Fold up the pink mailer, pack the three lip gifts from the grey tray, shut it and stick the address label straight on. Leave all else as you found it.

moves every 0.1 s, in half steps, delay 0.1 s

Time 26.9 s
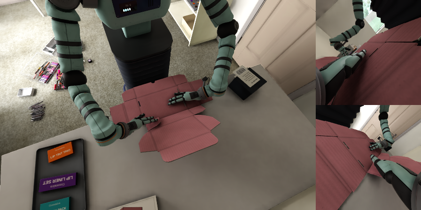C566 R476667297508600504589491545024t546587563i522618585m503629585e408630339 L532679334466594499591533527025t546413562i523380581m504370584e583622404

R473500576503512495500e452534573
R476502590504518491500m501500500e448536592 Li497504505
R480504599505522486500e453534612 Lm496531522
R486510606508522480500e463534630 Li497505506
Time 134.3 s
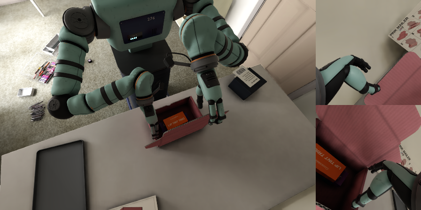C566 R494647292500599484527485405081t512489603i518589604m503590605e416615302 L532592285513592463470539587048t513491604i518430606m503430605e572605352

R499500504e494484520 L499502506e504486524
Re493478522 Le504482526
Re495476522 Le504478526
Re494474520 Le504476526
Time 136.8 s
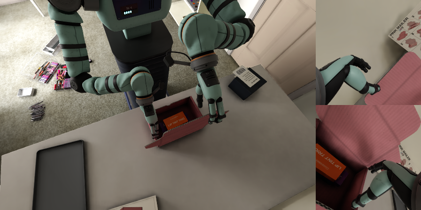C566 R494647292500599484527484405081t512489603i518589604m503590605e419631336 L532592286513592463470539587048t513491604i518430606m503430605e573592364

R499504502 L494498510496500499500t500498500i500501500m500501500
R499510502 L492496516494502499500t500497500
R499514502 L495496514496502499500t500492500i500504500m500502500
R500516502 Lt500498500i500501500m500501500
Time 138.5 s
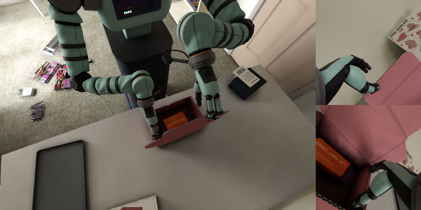C566 R494652292500598482526483405081t512489603i518590604m503590605e417632337 L531592287513591460471542586044t513488604i518432606m503432605e574594365

Rm502499501
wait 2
Rm501498501
Ri498496501 L498498500t500498500i500502500m500502500
Ri498495501 L498510500t500492500i500508500m500508500
L498522500t500488500i500512500m500512500
Rm501498500 L500534500t500489500i500513500m500512500
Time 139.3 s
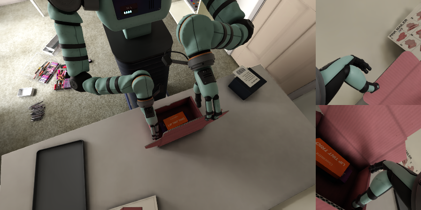C566 R494652292500598482526483405081t512489603i518590604m503590606e417632337 L531595287513591460471542586031t513482605i518439606m503439605e574595365

L500544502t500490500i500506500m500510500
Ri499493502 L500546500t500497500i500506500m500505500
Ri499491503 L500546500t500497500m500503500
Ri499490503 L500540500i500503499
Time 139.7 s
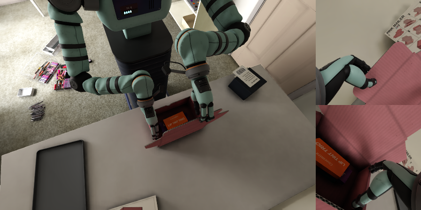C566 R494652292500598482526483405081t512489603i518589604m503589605e417632337 L531605287513591460471542586014t513475605i518448606m503448605e574600368

Ri499489503m501499500 L500536500t501492498i500506498m500503499e506510509
Ri498488503 L500526500t501486496i500509497m500505498
L500518502498500500500t499500500i500499500m501500500
Ri498487503m501500500 L500510502491500498500m500498501
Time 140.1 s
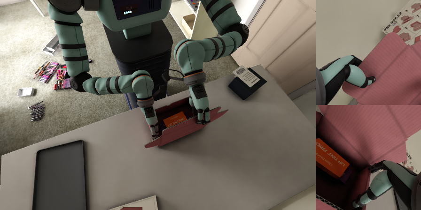C566 R494652292500598482526483405081t512489603i518588605m504589605e417632337 L532611287513591460471542586002t513467603i518453604m503451604e575602370

R499502502502500501500 L499506502484500493500t499507502i500495502
L499502504477498491500i500497501
Ri499487502 L499500506471500490500t500503501
L497502507467500489500
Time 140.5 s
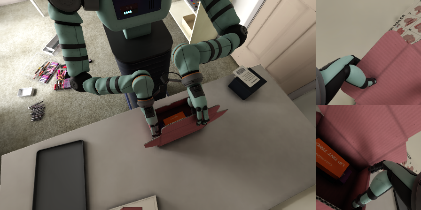C566 R494652292499598482526483405081t512489603i518586605m504589605e417632337 L532612287518582446474557578014t513474605i518447606m503449605e576605373

L497504507467500489500e508512517
Rm501501499 L499504506467500489500t500499500i500502500
L501504504464500488500t500498500
L500506502464500488500t500497499i500503500
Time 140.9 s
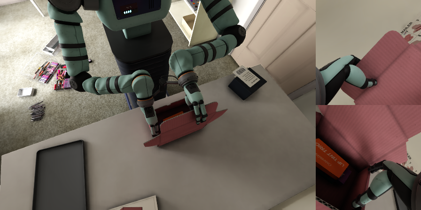C566 R494651292500598482526482405081t512489603i518585605m504589605e417632337 L531612288525565428479576561016t512476605i518446606m503449605e577609376

Rm501502500 L500508502464500488500t500496499i499504499e502510508
Rm499501500 L504508499464500488500t500495499
L505508495464500488500t501495499i499504499
L506508490464500488500
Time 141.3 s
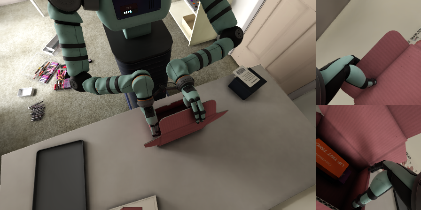C566 R494651292500598482526482405081t512489603i518585605m504590605e417632336 L531612287530542414486591540013t512474605i517448606m503449605e576611378

L508508490465500490500i500503499
L507508488467502489500t501496499
L509508486469502491500
L510506481473500492500e483502488
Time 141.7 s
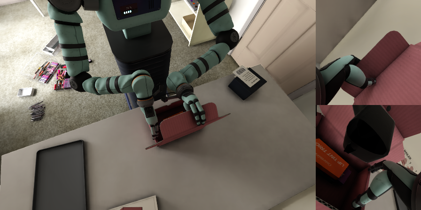C566 R494651292500598482526482405081t512489603i518585605m503590605e417632336 L533614284532519407494598518010t512472604i517450605m503449605e573614377

L509506479480500494500
Ri499488502 L510504481487502497500
L509502486491502498500i501501500
L505496495502500500500t501499500
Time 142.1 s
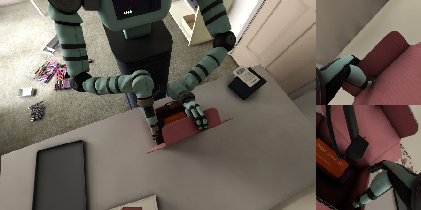C566 R494651292500598482526482405081t512489603i517585605m503590605e417632336 L534615280532509406497600508009t513471604i518450605m503449605e570614375

L499492506513500503500
L498488511520500508500t501500501
L497488513525500509500i500501501
L495488514527500508500i499501501
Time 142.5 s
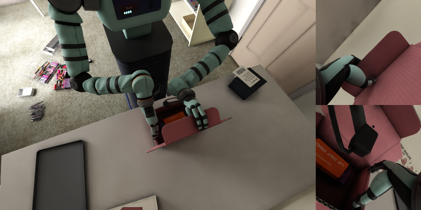C566 R494651292500598482526482405081t512489603i517585605m503590605e417632336 L534614282531524408493597523009t514471605i518450605m503449605e574613376

L493488514527500508500e515488503
L495488514523500509500t499500500e513486501
L495490512518500508500t499500499i500500499
L496492507511500504500t499500499
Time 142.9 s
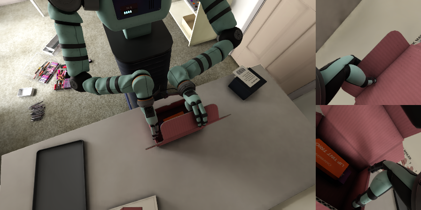C566 R494651292500598482526482405081t512489603i517584605m503590605e417632337 L533612285529542414486591540010t513472605i518450606m503449605e576611377

L499496502
hold
Li500499500
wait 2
Ri500489502
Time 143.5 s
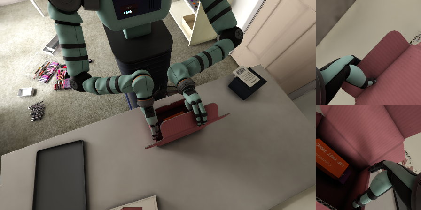C566 R494651292500598481526482405081t512489603i518585605m503590605e417632337 L532612285529544415486590541011t513472605i518449605m503449605e576610377

hold
hold
hold
hold
hold
Lt499498500
hold
hold
hold
Li500501500
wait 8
R497494505506500492500t500510502m500495501 L495486512t499502499i499497500m500497500
R495482503508498484500t500515502i500488501m500489501 L490474525t499509499i499490500m500491500
R490470502509496477500t500517501i500490499m500487500 L486460536498502499500t499510499i499487500m500491500
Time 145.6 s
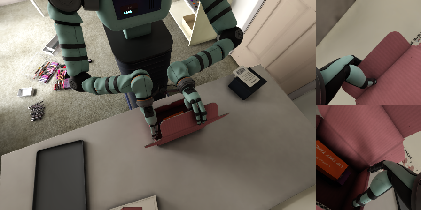C566 R494650292505599484526483405072t513496604i517576607m504585605e415632337 L531610287529544415486590542018t512477605i517446605m503446605e577611378

R484460500510494473500t500512500i500494499m500488500 L484452545t500508499i500492500
R474458496512490472500t500511500i500493499m500488500e444480489 L486454546t501504500i501498500e510496506
R465460490514486474500t500508500i500490500m500488500 L492456543502502501500t501500501
R455464484515480476500t500507500i500495500m500488500 L506466535509504504500
